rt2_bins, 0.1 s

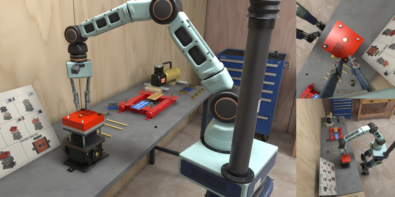R 551 209 221, 0 0 -100, 47 88 0, 23. Base. Camera -294 757 605, 62 -70 -34, -74 -67 2

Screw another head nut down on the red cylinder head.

0 126 119 132 128 128 136 212 128 128 128
